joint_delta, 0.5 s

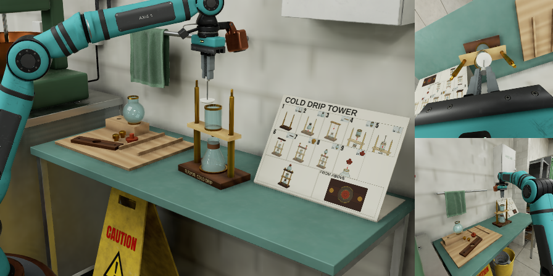R joints 25 17 62 0 101 -29, 739 -313 1119, -1 0 -100, -7 100 0, 12. Camera -262 -1679 1466, 56 77 -31, 81 -59 0

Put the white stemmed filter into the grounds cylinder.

R502519478500498498488
